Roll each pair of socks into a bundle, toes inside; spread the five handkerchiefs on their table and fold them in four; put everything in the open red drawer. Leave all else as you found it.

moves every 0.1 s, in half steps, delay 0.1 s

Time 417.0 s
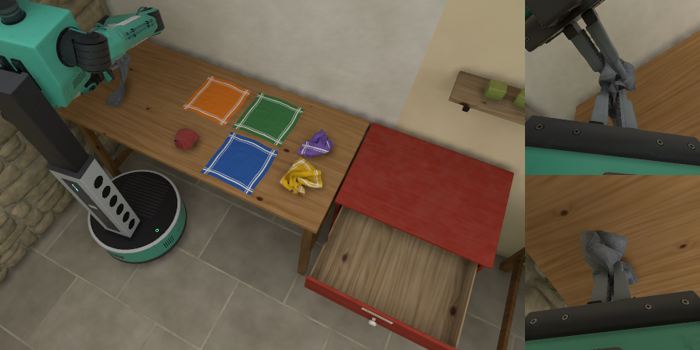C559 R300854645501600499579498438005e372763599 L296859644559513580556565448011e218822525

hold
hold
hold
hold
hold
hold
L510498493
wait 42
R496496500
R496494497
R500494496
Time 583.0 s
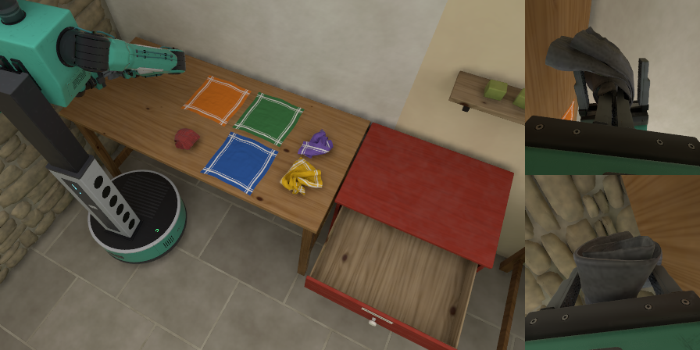C559 R287860643423534554518593468085e394791569 L290858631561515578502402517004e186815539

R501498497500500500496
hold
hold
R499498498500500500496
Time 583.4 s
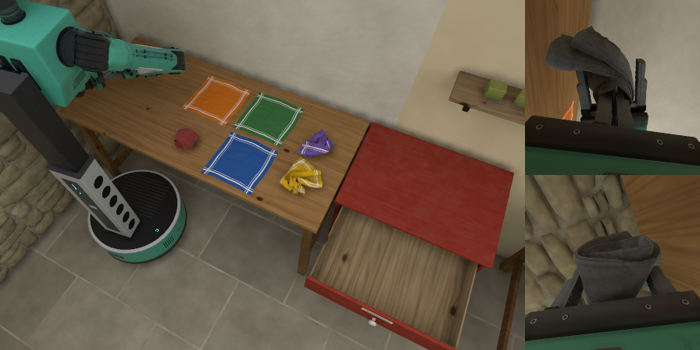C559 R287860643423534554518593467077e394791569 L290858631561515578501402518004e186815539

hold
R499498498502500499496
hold
R500498496500500500496
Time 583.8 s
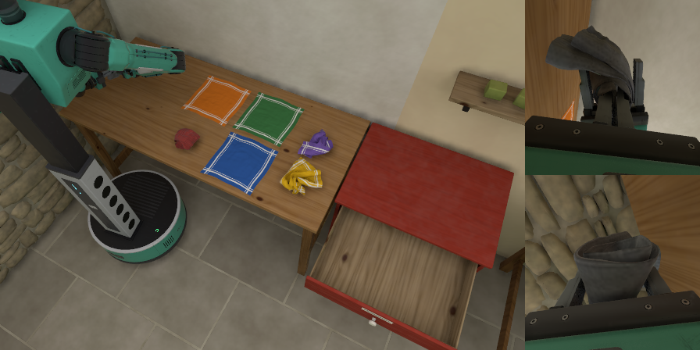C559 R287860643423534554519593468069e394791569 L290858631561515578501402518004e186815539

hold
R501498497500500500496
hold
R501498497500500500497
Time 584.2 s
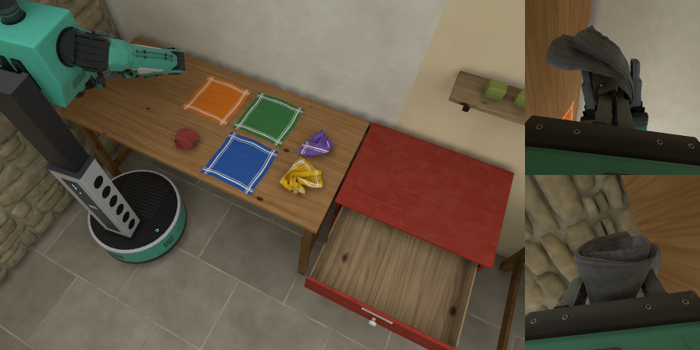C559 R287860643423534554519593468061e394791569 L290858631561515578501402517004e186815539

hold
R499498498500500500496
hold
R499498498500500500496
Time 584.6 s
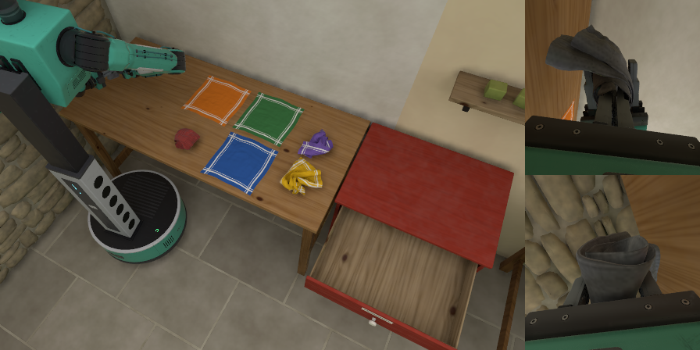C559 R287860643423534554519593468054e394791569 L290858631561515578501402518004e186815539

hold
R501498497500500500496
hold
R501498497501500502497
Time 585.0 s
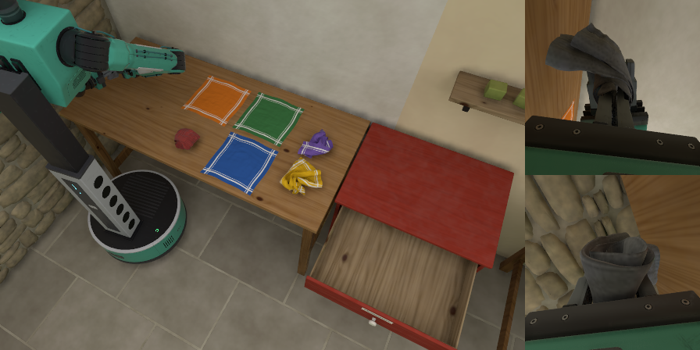C559 R287860643423534553519593467046e394791569 L290858631561515578501402518004e186815539

hold
hold
hold
R498498496500500500496
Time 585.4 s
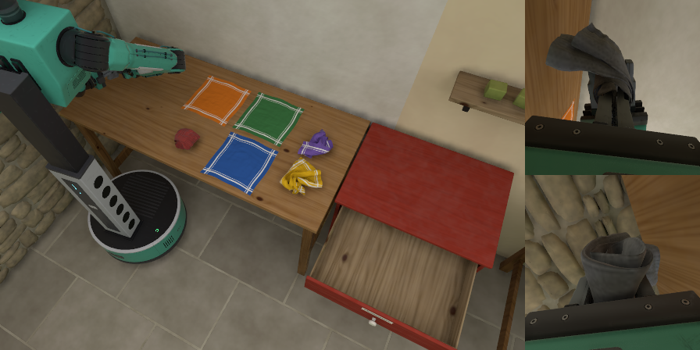C559 R287860643423534554518593468043e394791569 L290858631561515578501402518004e186815539

hold
R501498497500500500496
R501498497
R501498497502500499496
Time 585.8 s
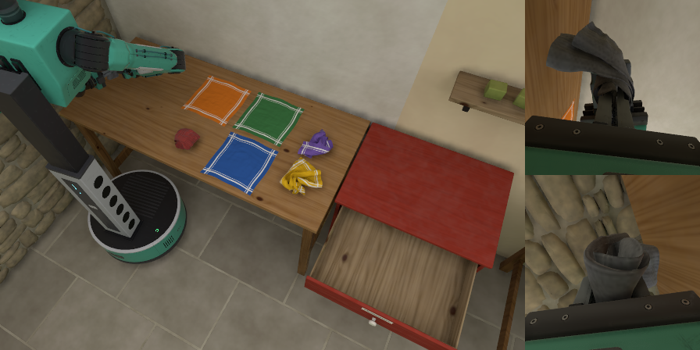C559 R287860643423534554518593468035e394791569 L290858631561515578501402518004e186815539

hold
R498498496500500500497
R499498498
hold
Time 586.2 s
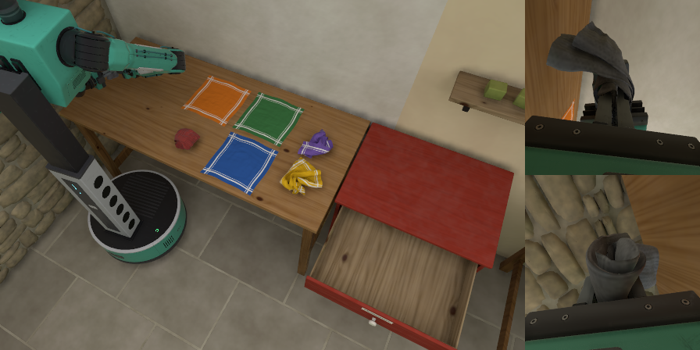C559 R287860643423534554518593468029e394791569 L290858631561515578502402518004e186815539

hold
R501498497500500500496
hold
R500498496500500500496
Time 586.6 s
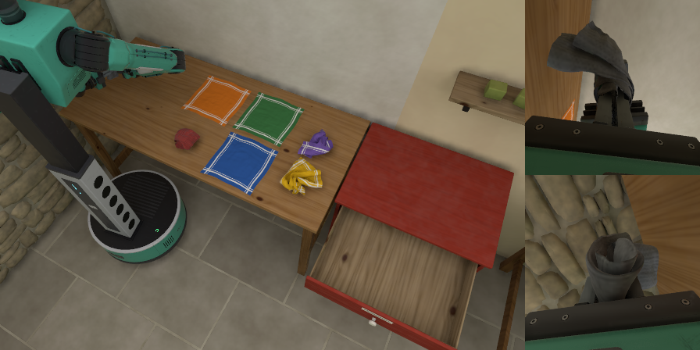C559 R287860643423534554518593468026e394791569 L290858631561515578502402518004e186815539

hold
R501498497500502500496
hold
R498498496500500500496
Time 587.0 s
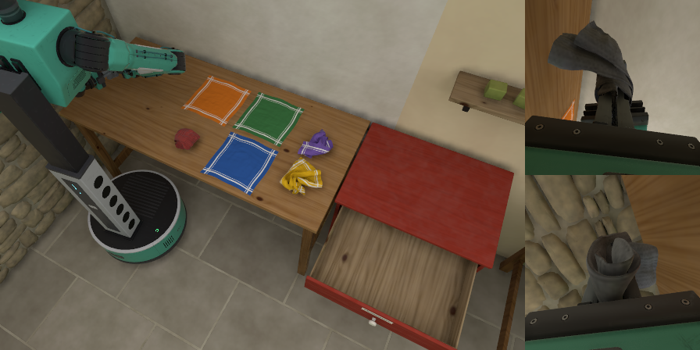C559 R287860643423534554518593467021e394791568 L290858631561515578502402518004e186815539

hold
R501500497
hold
R499498498502500499496
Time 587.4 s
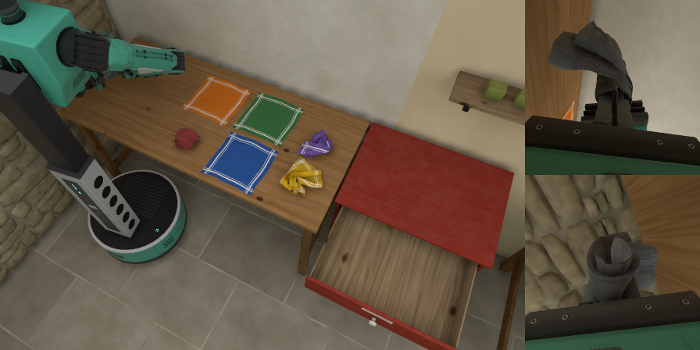C559 R287860643423534554518593467019e394791568 L290858631561515578502402518004e186815539

hold
R500498496500500500506
hold
hold
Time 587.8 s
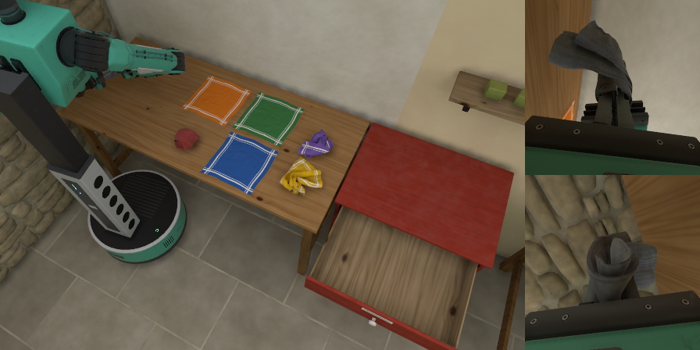C559 R287860643423534554518593468018e394791568 L290858631561515578502402518004e186815538

hold
hold
L502498499503500501510
L502498499503500501505
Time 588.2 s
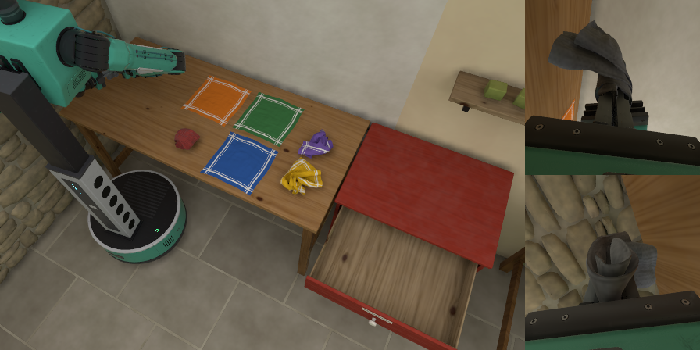C559 R287860643423534554518593468018e394791568 L290858631561515578502402518004e186815539

hold
R499498498500500500506 L499498498500500500500
L499498498500500500504
L502498499
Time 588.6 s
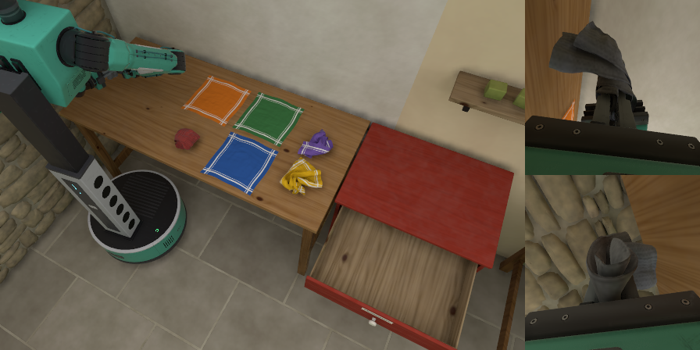C559 R287860643423534554518593467017e394791568 L290858631561515578502401517008e186815539

L502498499
L500498496494498492500
L497496495486496482500
L496496493481496476500
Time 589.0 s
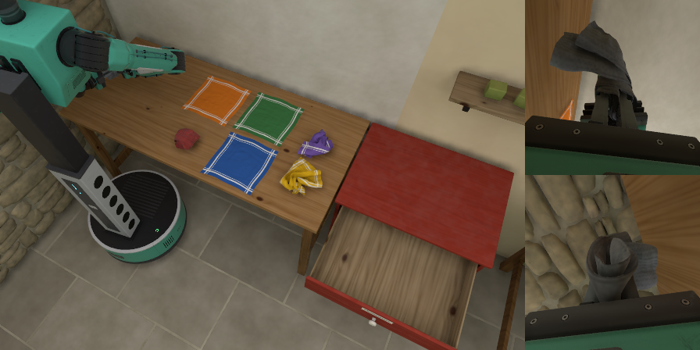C559 R287860643423534554518593467017e394791569 L290858631561515578500402519011e186815539

L495498491479496472497
R501498497502500499506 L495498491479496472500
L495498491479496472504
L495498489479496472500
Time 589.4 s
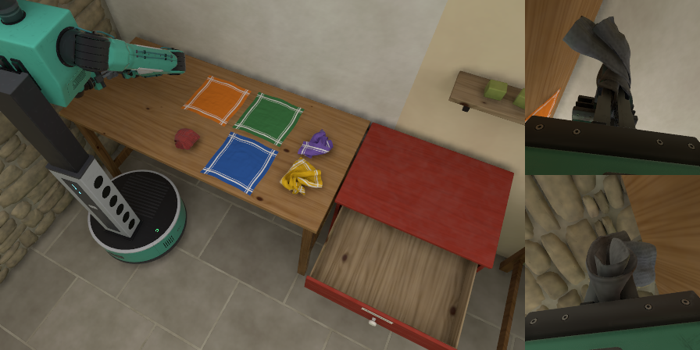C559 R287860643423534554519593468016e394792568 L289858629561515578478409535006e183814541

L495498489480496474500
R499498498500500500506 L496496493486496480497
hold
R501498497 L501498497499500498505
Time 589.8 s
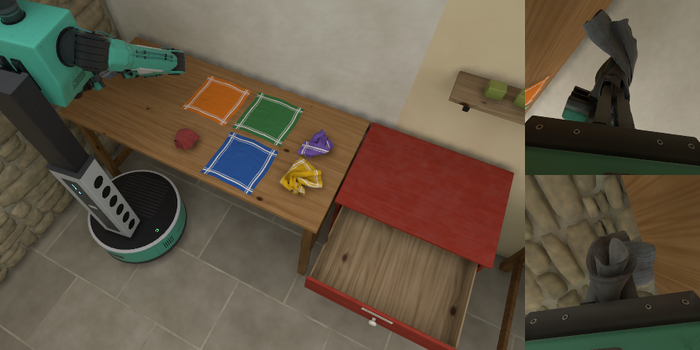C559 R287860643423534554519593468016e394792568 L288858628561515578462419545005e181813542

hold
hold
L501498497500500500497
hold
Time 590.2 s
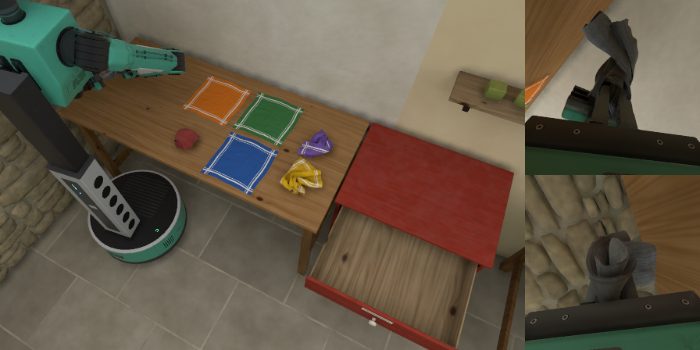C559 R287860643423534554519593468016e394792568 L288858628561515578462419545010e181813542

hold
L499498498501500502505
hold
hold
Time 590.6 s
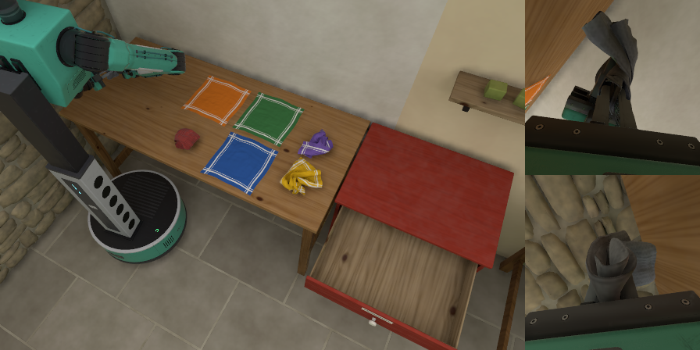C559 R287860643423534554519593468016e394792568 L288858628561515578462419545010e181813542

L501498497500500500497
hold
L499498498500500500505
hold
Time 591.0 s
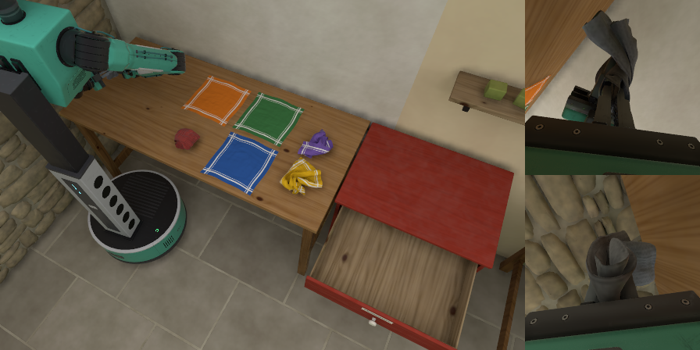C559 R287860643423534554519593468016e394792568 L288858628561515578462419545005e181813542

hold
L501498497502500499497
hold
hold
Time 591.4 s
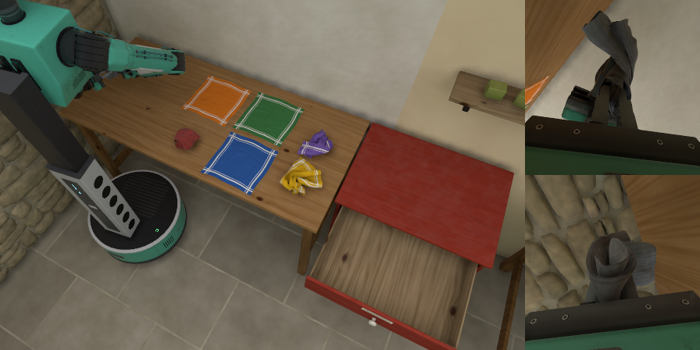C559 R287860643423534554519593468016e394792568 L288858628561514578462419545005e181813542

L501500497500500500504
hold
hold
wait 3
L499498498500500500505
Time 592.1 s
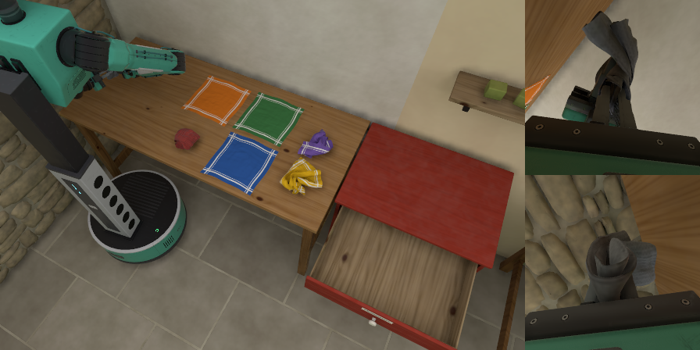C559 R287860643423534554519593468016e394792568 L288858628561514578462419545008e181813542

L499498498500500500504
hold
L501498497
hold
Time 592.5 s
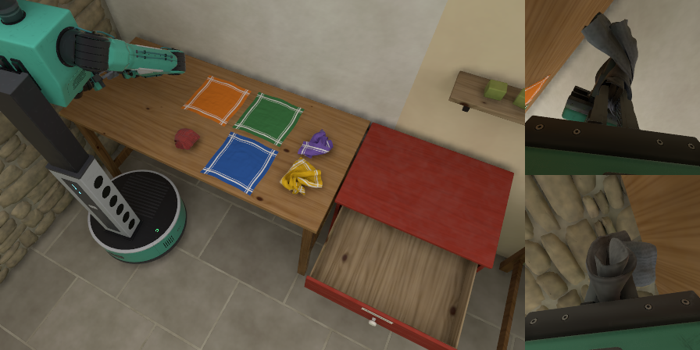C559 R287860643423534554519593468016e394792568 L288858628561515578462419545012e181813542

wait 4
L501498497
hold
hold
L501498497
L500498496499500498500
L498496492495498496500
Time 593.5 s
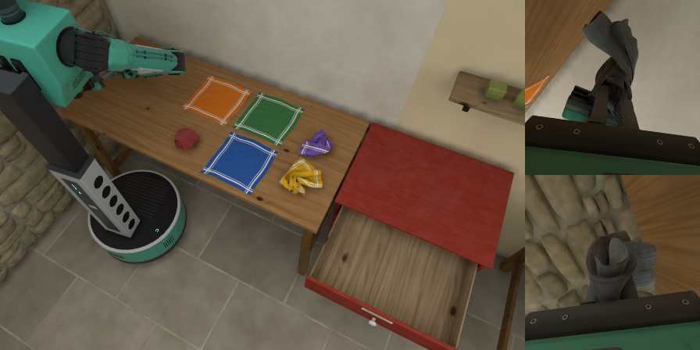C559 R287860643423534554519593468016e394792568 L288858628561515578462419545012e181813542

L495496491494498492500
L495496489493498490500
L492498488492498488500
L492498488492498488500
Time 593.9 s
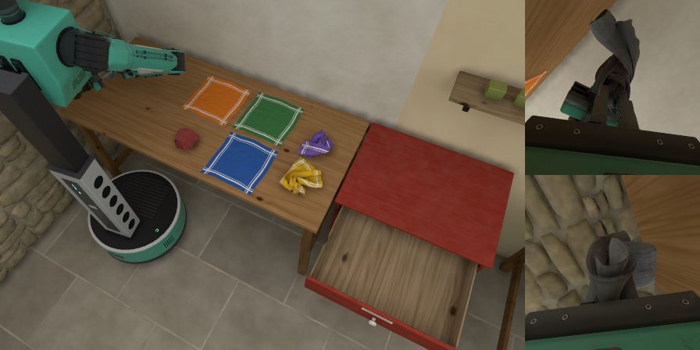C559 R287860643423534554519593468016e394792568 L287857626561515578456424548012e180812542

L492496488493498490500
L492496488493498490500
L495498489493498490500
L496498493495500494500
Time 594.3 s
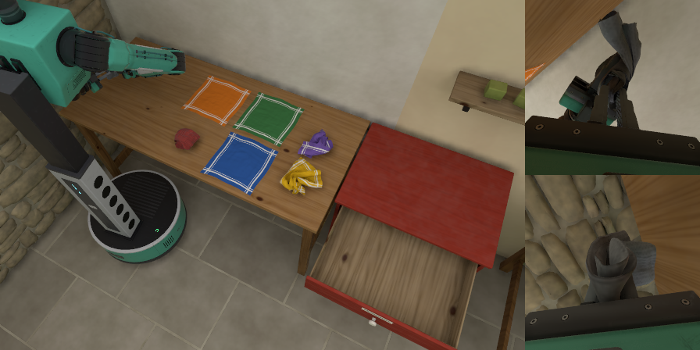C559 R287860643423534554519593468016e394792568 L285857624561515578450431552012e177811541

hold
hold
hold
L504498503508502507500
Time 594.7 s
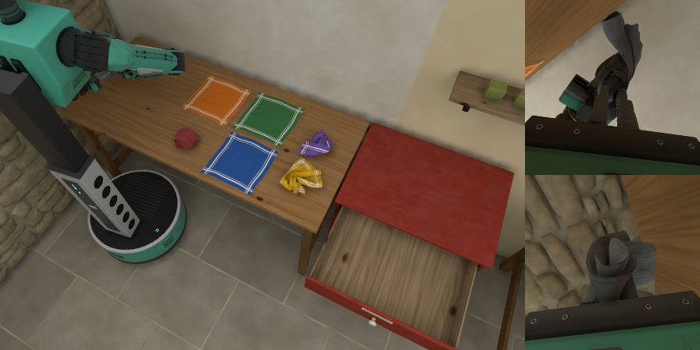C559 R287860643423534554519593468016e394792568 L285857624561515578449433553012e176810542

L507498505515502517500
L508500507515502521500
L508500507515504521500
L508500507516504519500
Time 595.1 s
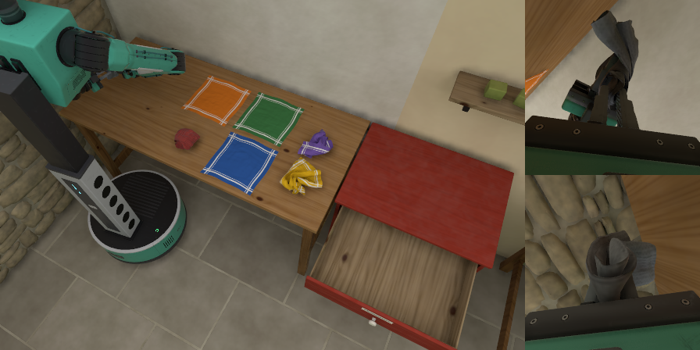C559 R287860643423534554519593468016e394792568 L286857625561515578457424548012e178812541

L505500506514504520500
L504500503508502512500
hold
hold
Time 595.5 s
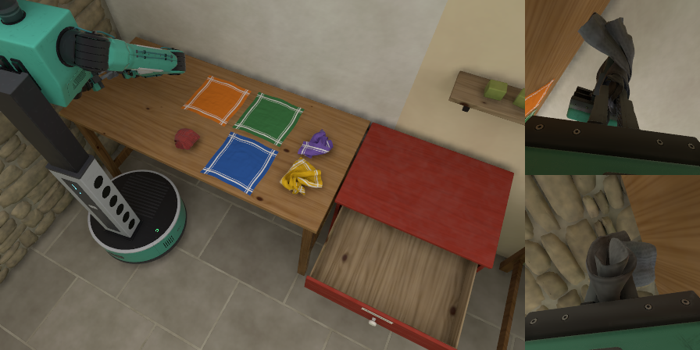C559 R287860643423534554519593468016e394792568 L287857627561515578468415541012e180813541

L499498498500500500503
hold
L501498497500500500494
hold
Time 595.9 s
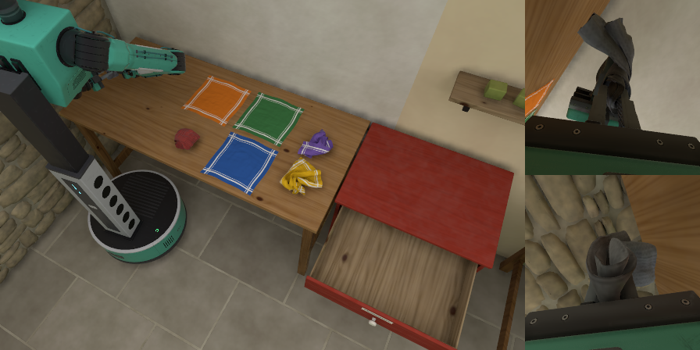C559 R287860643423534554519593468016e394792568 L287857627561515578468415541015e180813541

hold
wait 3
L499498498500500500491
hold
hold
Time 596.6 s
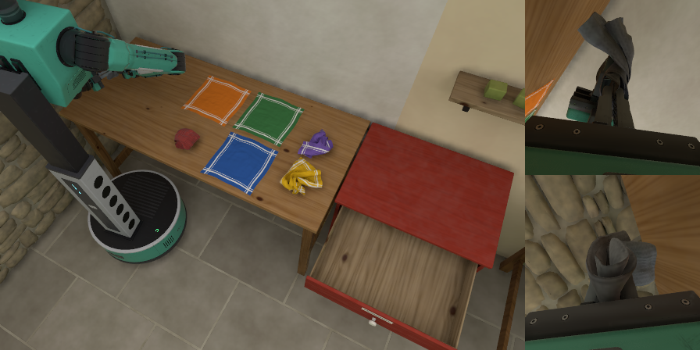C559 R287860643423534554519593468016e394792568 L287857627561515578468415542004e180813541

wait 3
R501498497500500500509
hold
R499498498500500500509
hold
R501498497500500500509
R501498497
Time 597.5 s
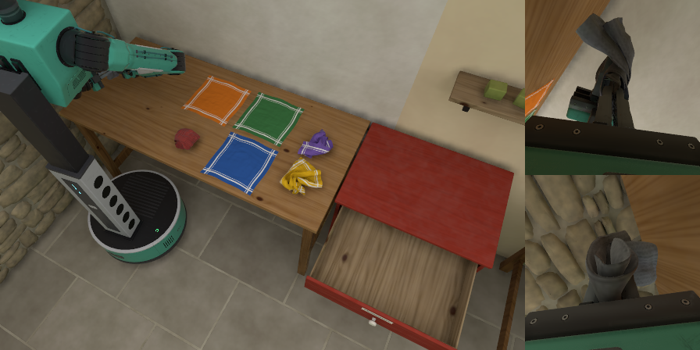C559 R287860643423534554519593468018e394792568 L287857627561515578468415542004e180813541

R501498497501500502509
hold
R499498498500500500500
hold
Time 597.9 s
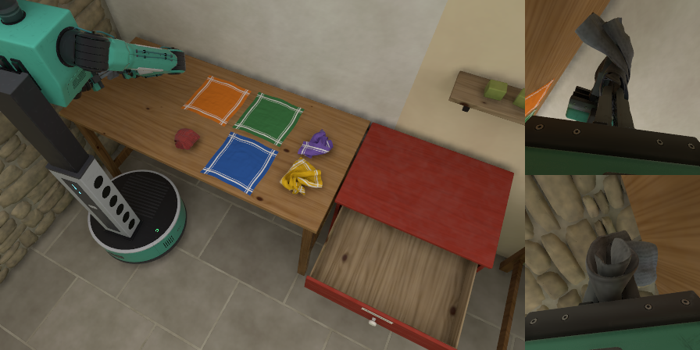C559 R287860643423534554518593468019e394791569 L287857627561515578468415542004e180813541

hold
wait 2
R503496496
hold
hold
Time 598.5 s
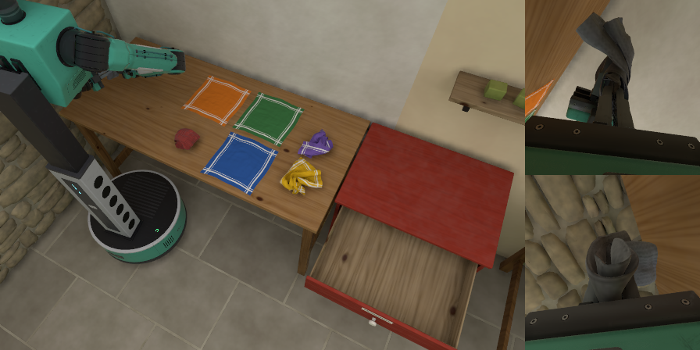C559 R287860643423534554519593468019e394791568 L287857627561515578468415542004e180813541

hold
L504500503505500506500
L507500505511502512500
L508500507512502514500
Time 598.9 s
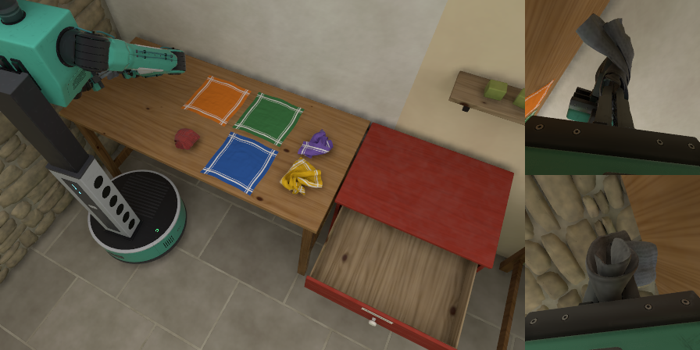C559 R288860643423534554519593468019e394791568 L288857627561515578470414540004e181813541

L508500507512502514500
L508500507513502516500
L508500507511504517500
L508500507510504515500
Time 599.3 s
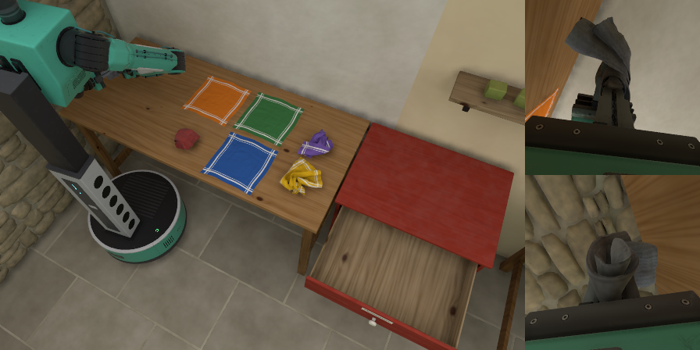C559 R288860643423534554519593468019e394791569 L289858629561514578480407532004e183814540

L506500508512502514500
L507502510512502514500
R497498495500500500509 L509500509511502512500
L505498506506502508500
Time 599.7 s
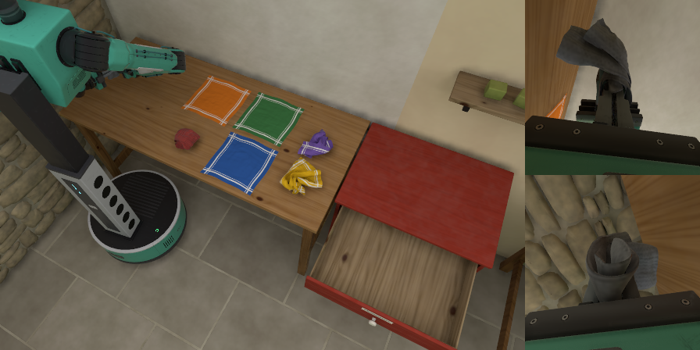C559 R288860644423534554519593468019e394791569 L290858631561515578491404525004e185815540

L504498503502500504500
hold
hold
hold
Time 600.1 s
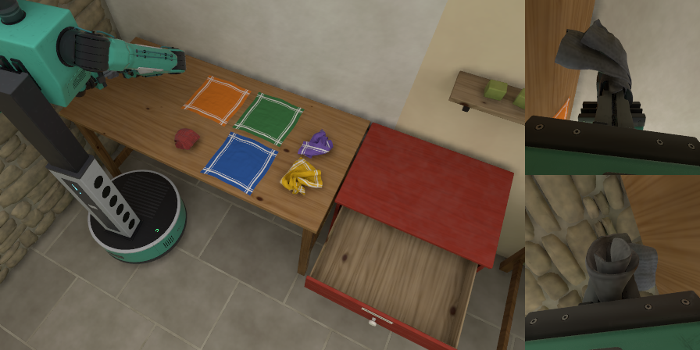C559 R288860644423534554519593468019e394791569 L291858631561515578495403523004e186816539

hold
hold
R496498493
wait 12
R496498493500500500510
R496498493500500500505
hold
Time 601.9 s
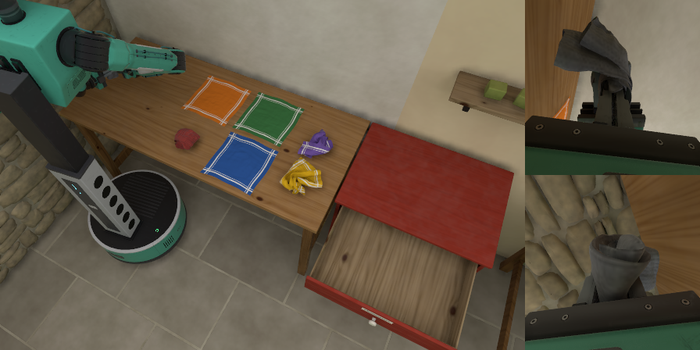C559 R288860643423534554518593468029e394791569 L291858631561515578495403523004e186816539

hold
R498498496500500500506
hold
hold
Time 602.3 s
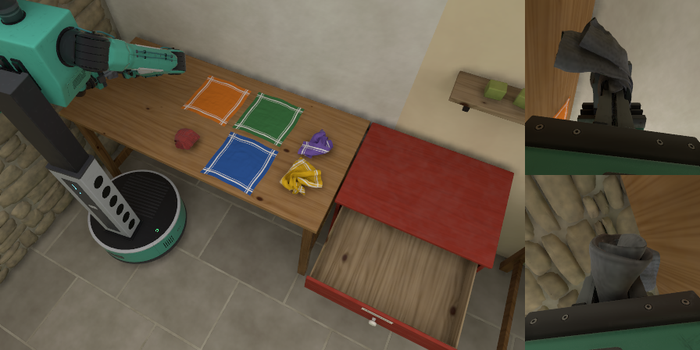C559 R288860643423534554518593467031e394791568 L291858631561515578495403523004e187816539

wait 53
R500498496500500500497
hold
R501498497502500499497
hold
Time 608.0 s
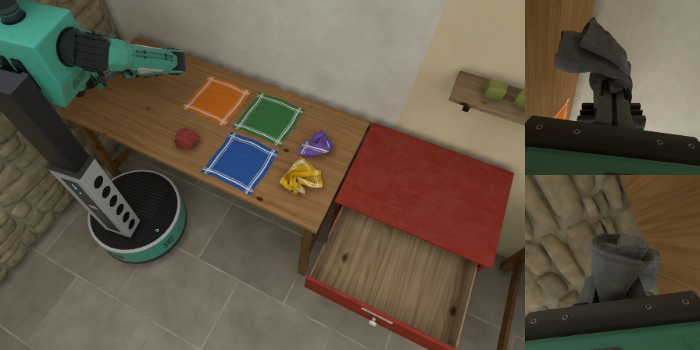C559 R288860643423534554518593467028e394791568 L291858631561515578495403523004e187816539

R500500496500500500497
hold
R499498498500500500497
hold
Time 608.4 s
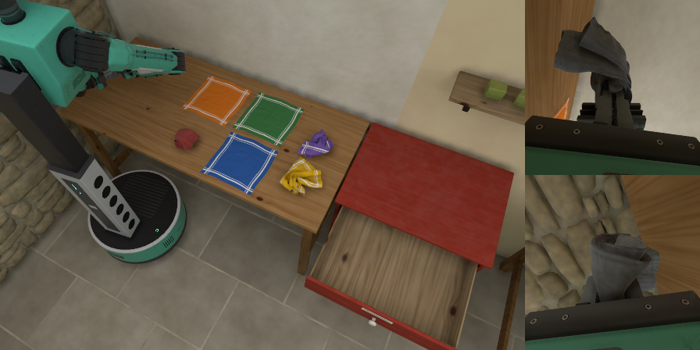C559 R288860643423534554518593468024e394791568 L291858631561515578495403523004e187816539

R500500496500500500497
R500500496
R500498496500500500497
hold
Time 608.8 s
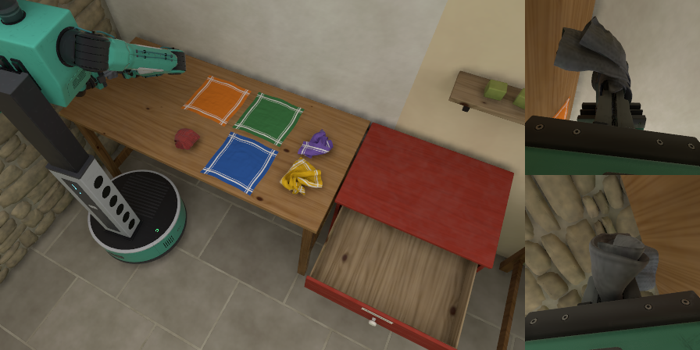C559 R288860643423534554518593467021e394791568 L291858631561515578495403523004e187816539

R501498497502500499497
hold
R500500496500500500497
hold
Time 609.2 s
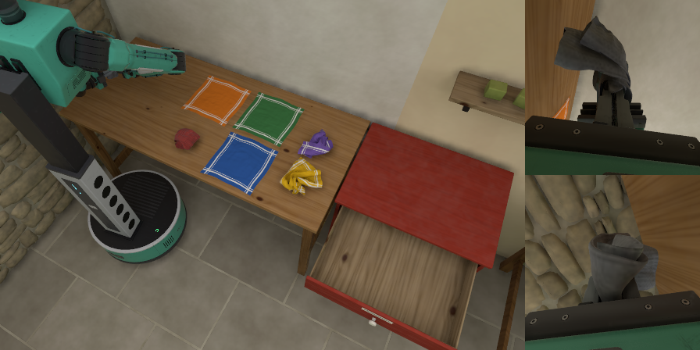C559 R288860643423534554519593468019e394791568 L291858631561515578495403523004e187816539

R498498496500500500497
hold
R500500496500500500497
hold
hold
